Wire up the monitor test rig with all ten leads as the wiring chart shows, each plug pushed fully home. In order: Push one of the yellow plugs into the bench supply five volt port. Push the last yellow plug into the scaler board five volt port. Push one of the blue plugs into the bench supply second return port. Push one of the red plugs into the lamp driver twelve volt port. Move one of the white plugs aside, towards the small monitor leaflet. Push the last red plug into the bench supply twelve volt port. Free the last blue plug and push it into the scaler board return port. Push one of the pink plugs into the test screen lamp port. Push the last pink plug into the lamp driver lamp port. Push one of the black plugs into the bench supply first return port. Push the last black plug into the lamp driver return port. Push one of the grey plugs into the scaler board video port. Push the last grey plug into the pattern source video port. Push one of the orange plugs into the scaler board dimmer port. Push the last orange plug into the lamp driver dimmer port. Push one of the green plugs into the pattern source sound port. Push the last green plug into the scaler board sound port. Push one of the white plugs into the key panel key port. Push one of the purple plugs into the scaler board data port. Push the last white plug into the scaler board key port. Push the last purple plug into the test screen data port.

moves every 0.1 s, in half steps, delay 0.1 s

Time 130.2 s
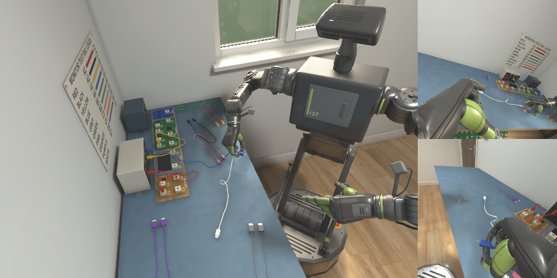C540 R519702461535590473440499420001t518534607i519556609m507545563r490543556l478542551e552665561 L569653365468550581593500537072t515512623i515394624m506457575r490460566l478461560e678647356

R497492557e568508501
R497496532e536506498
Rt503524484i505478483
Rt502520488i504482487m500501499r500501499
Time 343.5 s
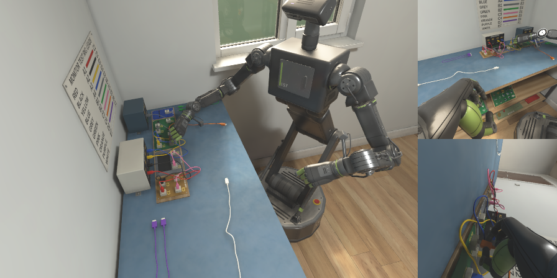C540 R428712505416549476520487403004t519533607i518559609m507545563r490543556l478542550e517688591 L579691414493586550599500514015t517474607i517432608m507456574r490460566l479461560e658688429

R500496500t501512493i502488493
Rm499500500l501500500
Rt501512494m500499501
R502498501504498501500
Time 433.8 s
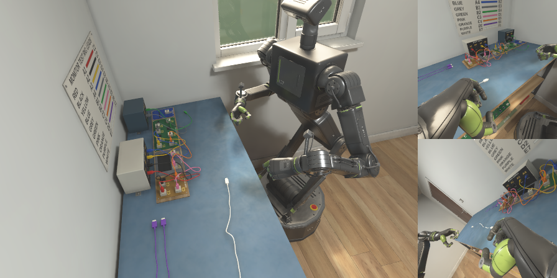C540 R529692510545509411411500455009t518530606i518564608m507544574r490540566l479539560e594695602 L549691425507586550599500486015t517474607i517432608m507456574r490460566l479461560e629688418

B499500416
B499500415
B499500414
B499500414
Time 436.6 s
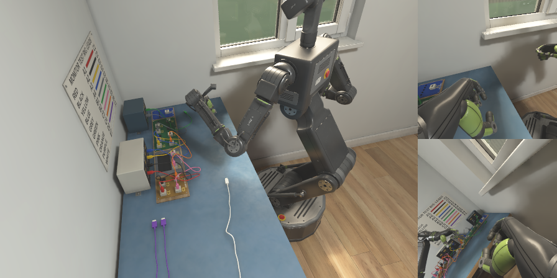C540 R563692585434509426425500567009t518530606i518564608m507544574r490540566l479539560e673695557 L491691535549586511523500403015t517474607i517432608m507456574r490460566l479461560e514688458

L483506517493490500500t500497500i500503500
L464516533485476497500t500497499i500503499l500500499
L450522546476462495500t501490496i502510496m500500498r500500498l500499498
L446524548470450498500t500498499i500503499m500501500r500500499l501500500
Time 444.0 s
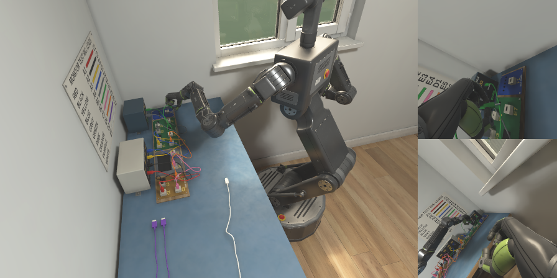C540 R563692585434509426425500567009t518530606i518564608m507544574r490540566l479539560e673695558 L428699556454588490569529434001t516465606i519444609m507455562r490457556l478458551e491669472

L449496476462544522500t504477485i505522482
L442502474462542522500
L441518476464538523500
L443540480464534523500
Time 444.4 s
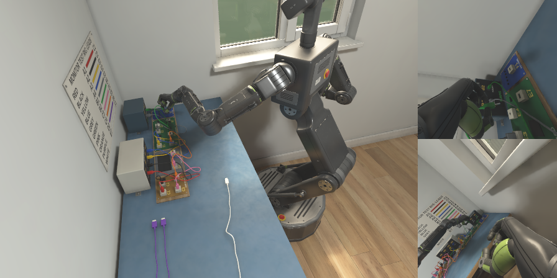C540 R563692585434509426425500567009t518530606i518564608m507544574r490540566l479539560e673695558 L416698551436575485540516410000t516465606i519444609m507455562r490457556l478458551e488661468

L453552484470526518500
L465552490483514510500
L481538496
L496518499t504479486i505521483
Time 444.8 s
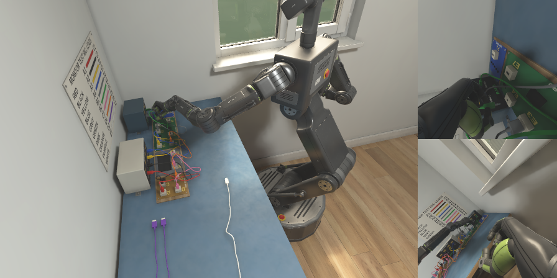C540 R563692585434509426425500567009t518530606i518564608m507544574r490540566l479539560e673695558 L404708547424563484521500402000t516465606i519444609m507455562r490457556l478458551e487661471

Lt503483490i503517487m500499499r499499499l500500499
Lt503486492i503514491r499499498l500499499
Lt502488494i502512493r500499499l500500499
hold
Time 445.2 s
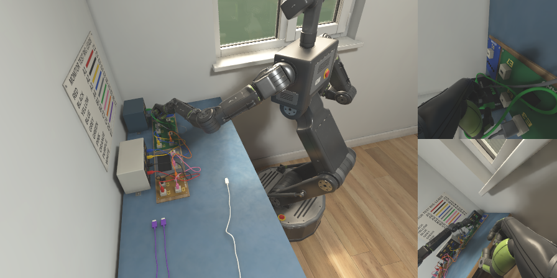C540 R563692585434509426425500567009t518530606i518564608m507544574r490540566l479539560e673695558 L403710547424563484521500402001t516465606i519444609m507454561r490456555l478458550e487662472

Lm500501501r500500501l500500501
L502496501
hold
hold
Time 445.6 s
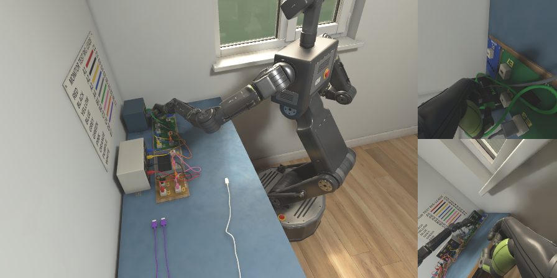C540 R563692585434509426425500567009t518530606i518564608m507544574r490540566l479539560e673695558 L403710547424563484521500402000t517465606i520444609m507455562r490456556l477458551e487662472

L502496501
hold
hold
L503500502503500507500
L505502503505500513500
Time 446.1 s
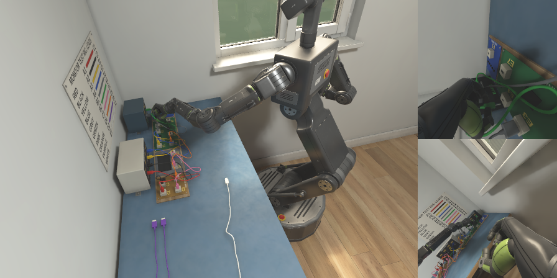C540 R563692585434509426425500567009t518530606i518564608m507544574r490540566l479539560e673695558 L403710547424563484521500402000t517465606i520444609m507455562r490456556l477458551e487662472

L507502505507500517500t502487493i501513492
L507502505509500519500t502488494i501512493
L507502505507502517500t503487493i502513492
L506502502505500513500
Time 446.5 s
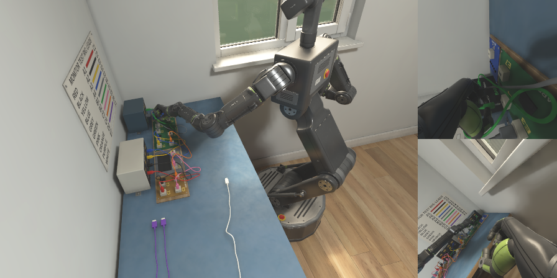C540 R563692585434509426425500567009t518530606i518564608m507544574r490540566l479539560e673695558 L404711548417554487520509402000t516465607i518444609m507455562r490456556l477458551e491668471

Lt503487493i503513492
L503500502500500503500
Lt503488493
hold
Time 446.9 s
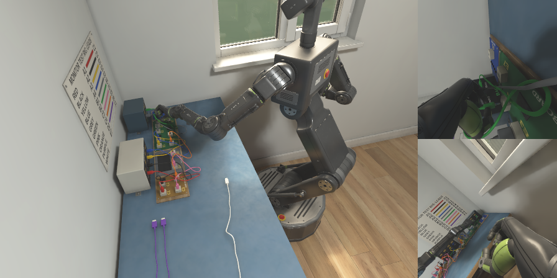C540 R563692585434509426425500567009t518530606i518564608m507544574r490540566l479539560e673695558 L404711548414550489520511403000t516465607i518444609m507455562r490456556l477458551e493672471

hold
L502498497t502489494i502511493
L503500495t502490495i502510494
L502502497
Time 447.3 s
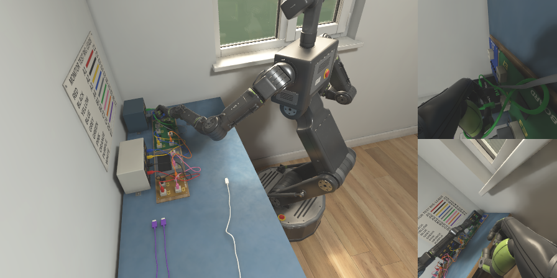C540 R563692585434509426425500567009t518530606i518564608m507544574r490540566l479539560e673695558 L404711548414550488520511403001t517465607i518444609m507455562r490456556l477458551e493672470

L503502500
L502504501t502491496i502509495
L502506501
hold
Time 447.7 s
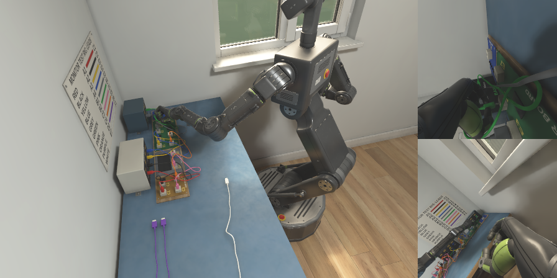C540 R563692585434509426425500567009t518530606i518564608m507544574r490540566l479539560e673695558 L404712548414550489520511403001t517465607i519444609m507455562r490456556l477458551e494673470

Li502510494
Lt502489494i502511493
Lt502488493i502512492
Lt502487493i500513491
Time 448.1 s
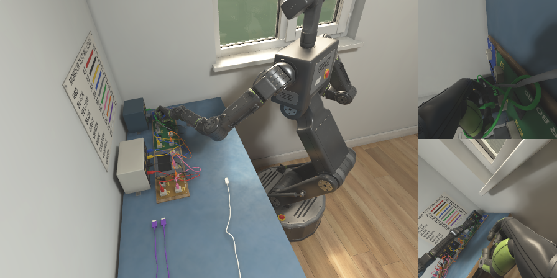C540 R563692585434509426425500567009t518530606i518564608m507544574r490540566l479539560e673695558 L405712548414550489520512403000t518465606i522444609m507455562r490456556l477458551e494673471

Lt502485492i501515490
Lt502486493i503513492
Lr500501500l501501500
L500504500502500501500t503480488i504519486m500500501
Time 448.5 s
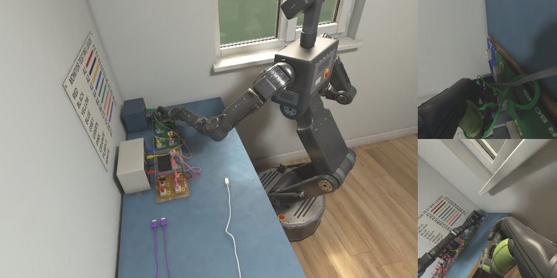C540 R563692585434509426425500567009t518530606i518564608m507544574r490540566l479539560e673695558 L405713548414550488520511403001t517465607i518444609m507455562r490456556l478458551e494673470

L501510498505500503500t504476485i505522483
L503514500506500502500t504478487i505520485
L503518500504500501500t504477485i505522483
L503518500504500501500t504476484i505523482
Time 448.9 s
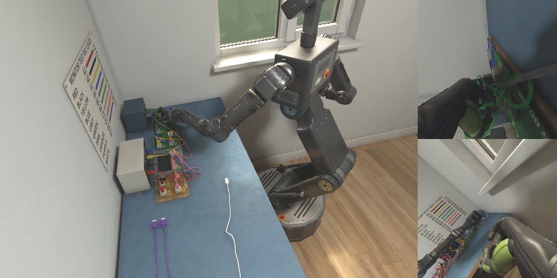C540 R564692585434509426425500567009t518530606i518564608m507544574r490540566l479539560e673695558 L405714548413549491519516403000t516465607i518444609m507455563r490457556l478459551e496676471

L502520497504500501500m500500499
L502522497504500501500
L502522497503500500500i506524481
hold
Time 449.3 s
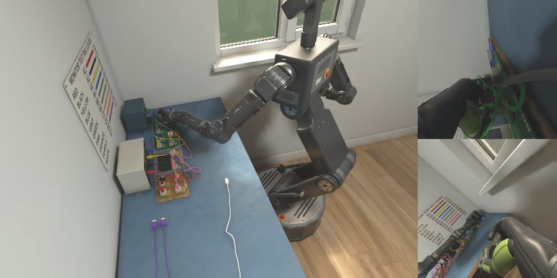C540 R564692585434509426425500567009t518530606i518564608m507544574r490540566l479539560e673695558 L405715548413548493519519404000t513464606i519443610m507455562r490457556l478459551e497678471

hold
hold
L501518498503500492500
L500520497508500489500
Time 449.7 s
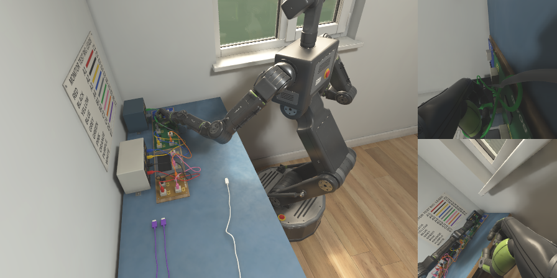C540 R564692585434509426425500567009t518530606i518564608m507544574r490540566l479539560e673695558 L405715548414550494519521404000t513464606i518443610m507455562r490457556l478459551e498678471

L502522497505500493500
L505522496499498504500
L508522499495498514500
L510522497494500515500
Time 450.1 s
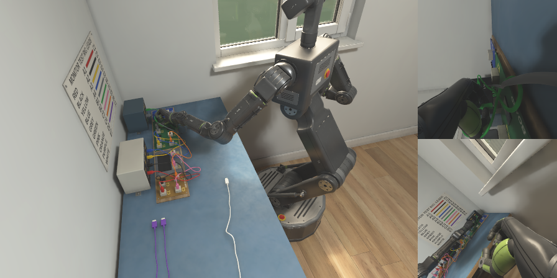C540 R564692585434509426425500567009t518530606i518564608m507544574r490540566l479539560e673695558 L405716548413549494519523405000t512463606i518443610m507455562r490457556l478459551e498680472

L507520497498500503500
L504518498500500493500
L504518498499500492500
L504518498499500494500
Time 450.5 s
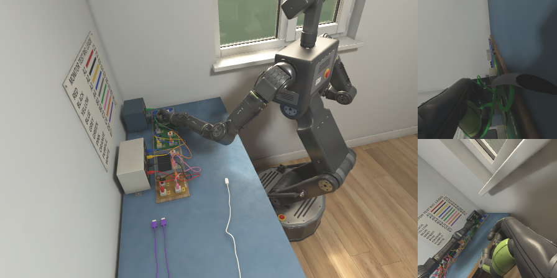C540 R564692585434509426425500567009t518530606i518564608m507544574r490540566l479539560e673695558 L405716548412547494518523404000t512463606i518443610m507455562r490457556l478459551e501683473

hold
hold
L505516496498500496500
L507518497499500494500
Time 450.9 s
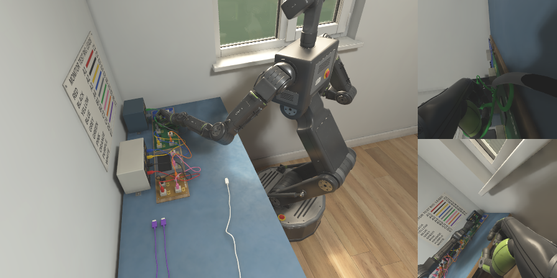C540 R564692585434509426425500567009t518530606i518564608m507544574r490540566l479539560e673695558 L405716548413548494519523404000t512463606i518443611m507455562r490457556l478459551e500681472

hold
L507516497498500496500
L506510499493500495500e486482495
L504502501486500495500
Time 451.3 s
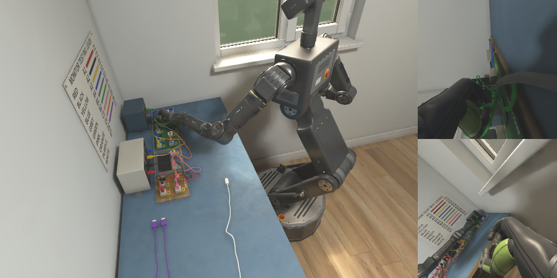C540 R564692585434509426425500567009t518530606i518564608m507544574r490540566l479539560e673695558 L405716548413550494519522404000t512463606i518443611m507455562r490457556l478459551e499680472

L503496500483500496500
L503492500485500497500
L504490498491500499500t507476484i506525479
hold
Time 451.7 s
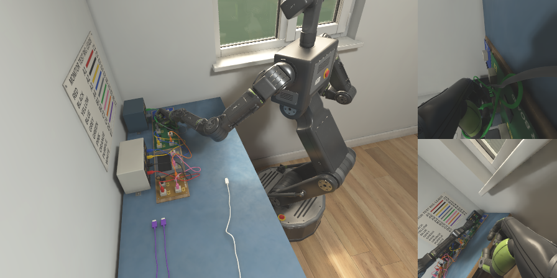C540 R563692585434509426425500567009t518530606i518564608m507544574r490540566l479539560e673695557 L405716548415551489520512403000t514464606i518443611m507455562r490457556l478459551e494673471

hold
L504494498t507476484i506525480
L504496498t505482489i504519485m500500503r500501502l500501501
Lt504495496i501505493m500501506r500501504l501502505
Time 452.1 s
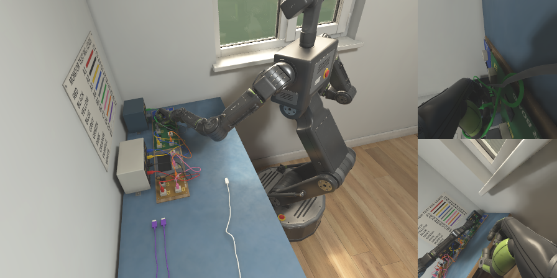C540 R563692585434509426425500567009t518530606i518564608m507544574r490540566l479539560e673695557 L405716548415551489520512403000t514463607i518443611m507455562r490457556l478459551e494673471

Lt503505501i499495497m500502509r500503507l501503506
L506496499t503507501i499493497m499501509r500502507l501501506
L509494501t502508502i499494499m500501504
L510490503t501505500i500496499m500500502l500499503
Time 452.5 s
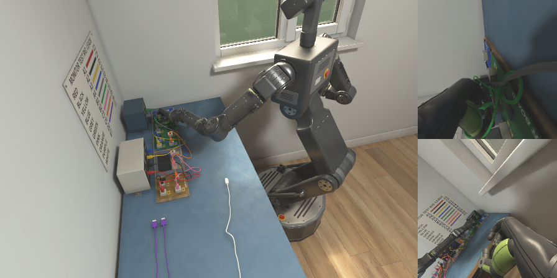C540 R563692585434509426425500566009t518530606i518564608m507544574r490540566l479539560e673695558 L406716547415551489520511403007t518469607i518436607m506457573r490460564l479461558e494673470

L515486503i500498500m500499501r500500502
L524482505t500500499i500501500l500500501
L528478505t499499500i500501501
L521484505
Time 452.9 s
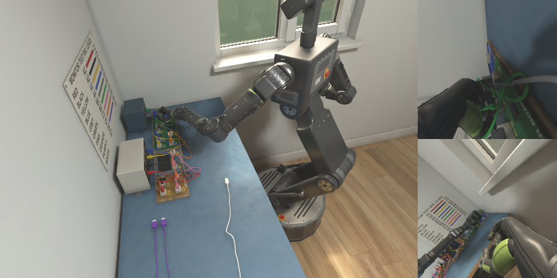C540 R563692585434509426425500566009t518530606i518564608m507544574r490540566l479539560e673695558 L409713548415551489520511403010t518471607i518435607m506456574r490460566l478461560e494673469

L508492503i500501500
Li500501500
hold
L506496502
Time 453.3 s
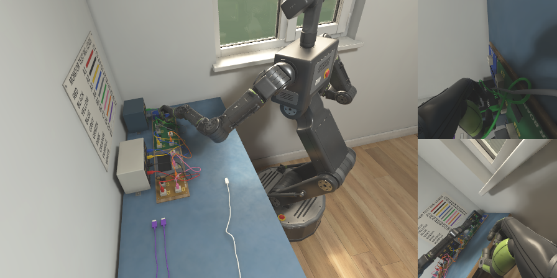C540 R563692585434509426425500567009t518530606i518564608m507544574r490540566l479539560e673695557 L411712548415551489520511403009t517470607i518436608m506456574r490460566l478461560e494672467

L523488506
L542480510
L558474512
L566470515
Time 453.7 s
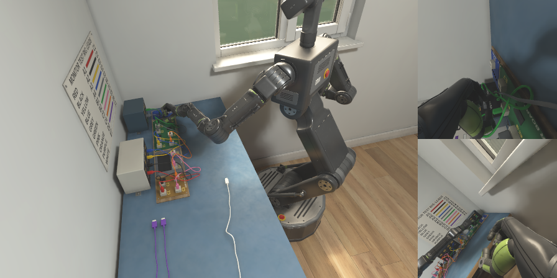C540 R563692585434509426425500567009t518530606i518564608m507544574r490540566l479539560e673695557 L417709550415551489520511403009t517470607i518436608m506456574r490460566l478461560e495672466

L566464515
L563458515
L561456514
L558458514e495490497
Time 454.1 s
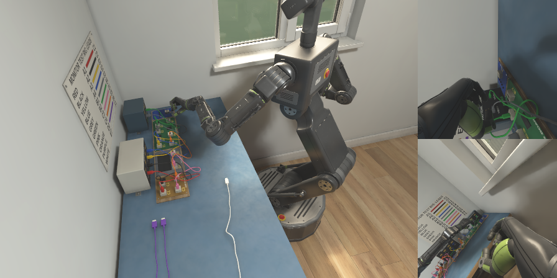C540 R563692585434509426425500566009t518530606i518564608m507544574r490540566l479539560e673695558 L432700553415551489520512403009t517470607i518436608m506456574r490460566l478461560e496671462

L549464510
L536470508
L521482505
hold
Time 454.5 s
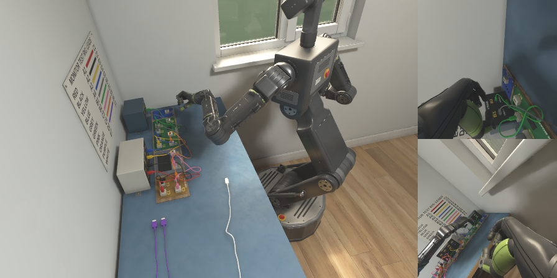C540 R563692585434509426425500566009t518530606i518564608m507544574r490540566l479539560e673695558 L440695554415551489520512403009t517470607i518436608m506456574r490460566l478461560e495670461

hold
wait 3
L500500503
hold
hold
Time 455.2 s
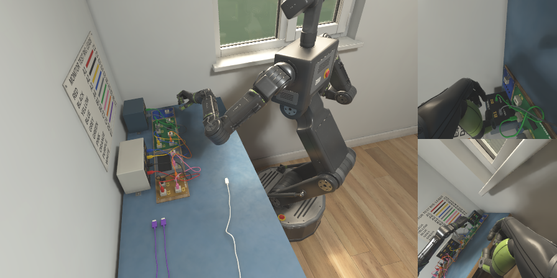C540 R563692585434509426425500567009t518530606i518564608m507544574r490540566l479539560e673695557 L440694555415551489520511403009t517470607i518436608m506456574r490460566l478461560e495670462

hold
B497496499
B490486498
B481474496
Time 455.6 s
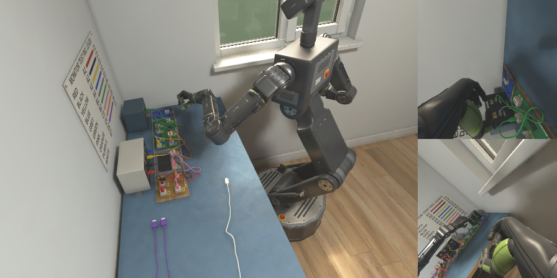C540 R564692585434509426425500567009t518530606i518564608m507544574r490540566l479539560e673695558 L441695555415552489520511403009t517470607i518436608m506456574r490460566l478461560e496670462

B475465495
B473462495
B476466495
B484478497
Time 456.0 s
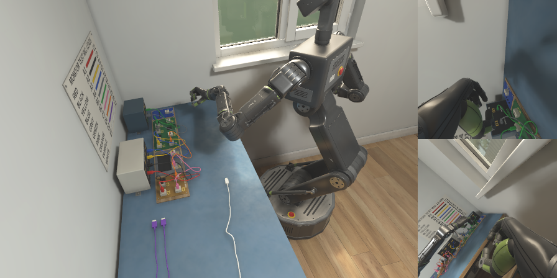C540 R587692591432508427427500568009t518530606i518564608m507544574r490540566l479539560e694695561 L463693563414551490518511402009t517470607i518436608m506456574r490460566l478461560e515670468

hold
hold
hold
hold
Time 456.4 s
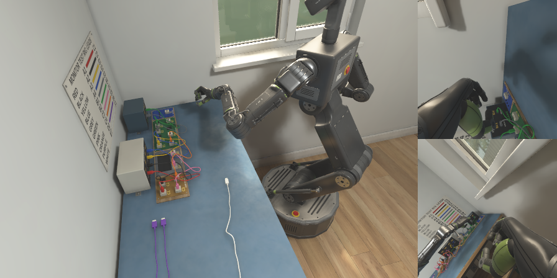C540 R587692591432509427427500568009t518530606i518564608m507544574r490540566l479539560e696695561 L463695563415551490518511402009t517470607i518436608m506456574r490460566l478461560e518670469

hold
hold
hold
hold
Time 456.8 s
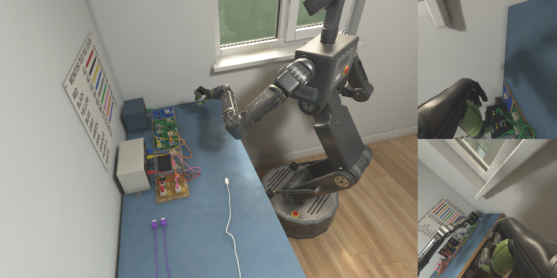C540 R588692591432509427427500568009t518530606i518564608m507544574r490540566l479539560e696695561 L464694563415551491518511402009t517470607i518436608m506456574r490460566l478461560e517670469

hold
hold
L502498501
Le515522503
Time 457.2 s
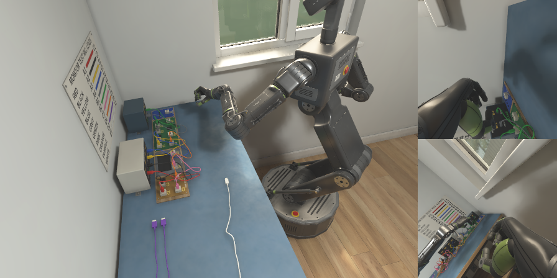C540 R588692591432509427427500568009t518530606i518564608m507544574r490540566l479539560e697695561 L464695563415551490518511402009t517470607i518436608m506456574r490460566l478461560e517670469

Le527540507
Le532546510
L502498501e532546513
Le536548515
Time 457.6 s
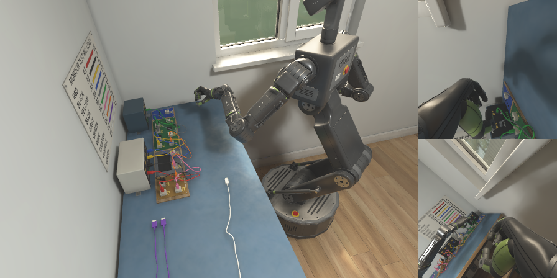C540 R588692591432509427427500568009t518530606i518564608m507544574r490540566l479539560e696695561 L464694563415551490518511402009t517470607i518436608m506456574r490460566l478461560e522677470

Le531538515
hold
hold
L500500500
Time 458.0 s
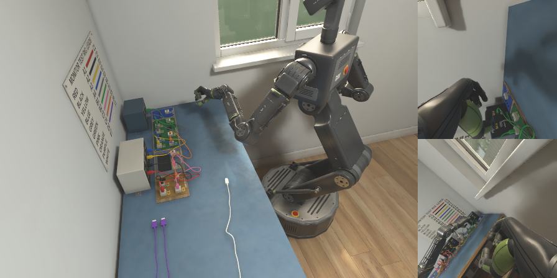C540 R588692591432509427427500568009t518530606i518564608m507544574r490540566l479539560e696695561 L464694563415551490518512402009t517470607i518436608m506456574r490460566l478461560e528684472

hold
hold
L507500476502498494500t500502500i500498500
L515502447506494487500
L522504420511488478500
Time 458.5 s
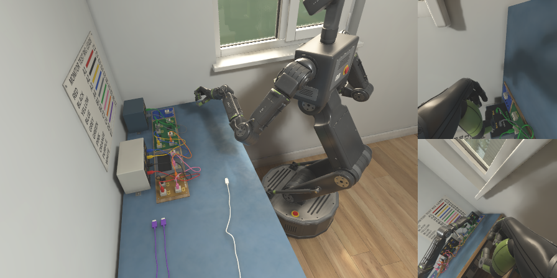C540 R588692591432509427427500568009t518530606i518564608m507544574r490540566l479539560e696695561 L464695561416553490519512402009t517470607i518436608m506456574r490460566l478461560e528684471

L528504402515482469500
L529504390518476461500
L529506386518470454500
L529506386519466449500e533450418
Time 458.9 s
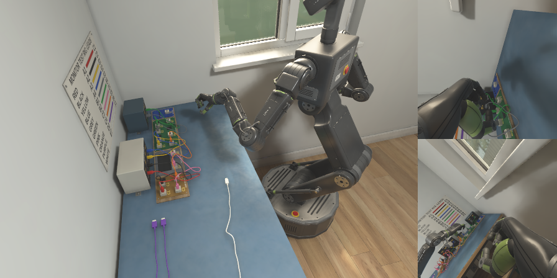C540 R588692591432509427427500568009t518530606i518564608m507544574r490540566l479539560e696695561 L471697538434574487536516408012t517472607i518434608m506456574r490460566l478461560e534673448

L529506386520462451500e548464429
L529506386519456452500e560484442
L529506386520454455500e572504458
L529510383522452459500
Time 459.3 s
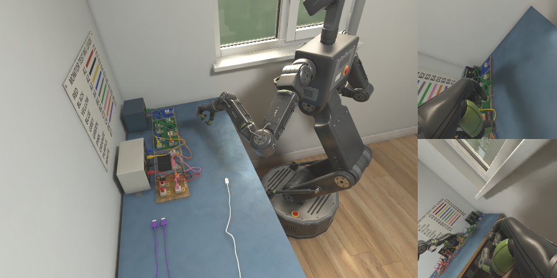C540 R588692591432509427427500568009t518530606i518564608m507544574r490540566l479539560e697695561 L478699516464592485562512422012t517472607i518434608m506456574r490460566l478461560e542669437

L530512379523452465500
L531512380524452470500
L532512378527452475500
L534512377532452483500
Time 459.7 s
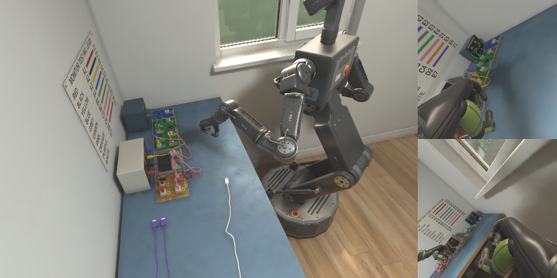C540 R588692591432509427427500568009t518530606i518564608m507544574r490540566l479539560e697695561 L485701491493600495586504449012t517472607i518434608m506456574r490460566l478461560e562674432

L535514378534452490500
L535516378535456493500
L537514379536458494500
L537516379537462497500
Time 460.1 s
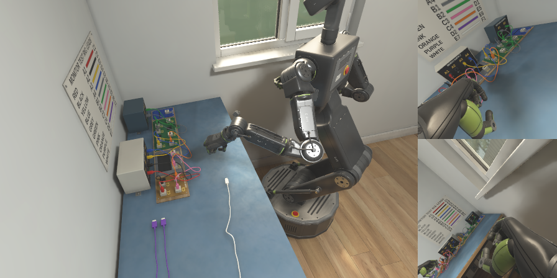C540 R588692591432509427427500568009t518530606i518564608m507544574r490540566l479539560e696695561 L493705462499597523599504486012t517472607i518434608m506456574r490460566l478461560e591680435

L537520382536466498500
L534530389531472498500
L531538402527478497500
L524540421518484498500
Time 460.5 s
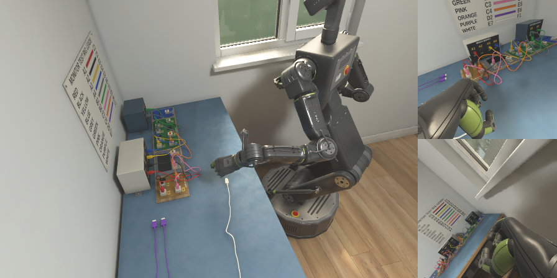C540 R588692591432509427427500568009t518530606i518564608m507544574r490540566l479539560e696695561 L501710438493588546599502511012t517472607i518434608m506456574r490460566l478461560e599682438

L518536444511490498500
L510520473
L503504492
hold
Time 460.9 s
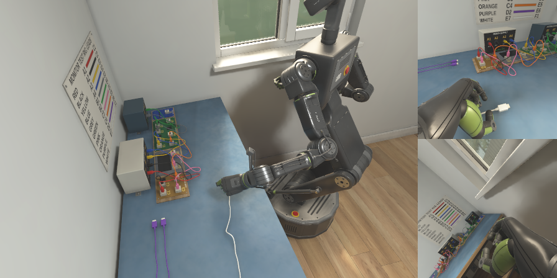C540 R588692591432509427427500568009t518530606i518564608m507544574r490540566l479539560e696695561 L504716427491584553599500517012t517472607i518434608m506456574r490460566l478461560e599682439

hold
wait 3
L498498503
hold
hold
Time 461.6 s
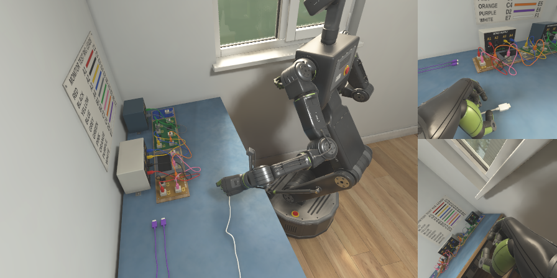C540 R588692591432509427427500568009t518530606i518564608m507544574r490540566l479539560e696695561 L504716427491585552599500517012t517472607i518434608m506456574r490460566l478461560e599682438

hold
L495506524500502500500
L492518546500506500500
L491532550500510500500
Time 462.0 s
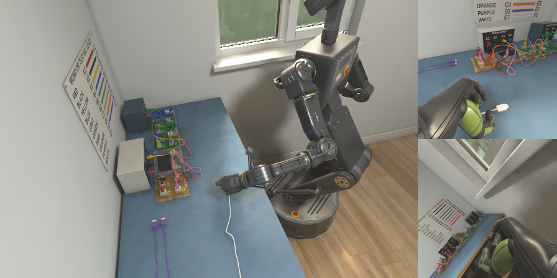C540 R588692591432509427427500568009t518530606i518564608m507544574r490540566l479539560e696695561 L503717430492585552599500516012t517472607i518434608m506456574r490460566l478461560e599683439

L490538542500510500500
L494534525
L500522510500502500500
L502512501
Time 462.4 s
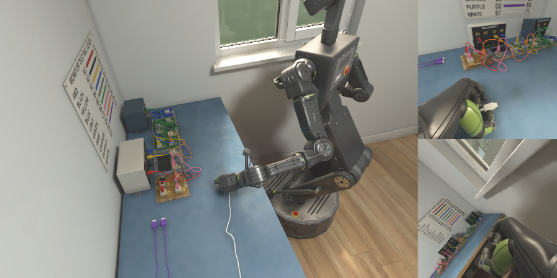C540 R588692591432509427427500568009t518530606i518564608m507544574r490540566l479539560e696695561 L502725437495585553599500510012t517472607i518434608m506456574r490460566l478461560e597686442

L500508503
hold
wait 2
Lt500495500i500505500
L499500502
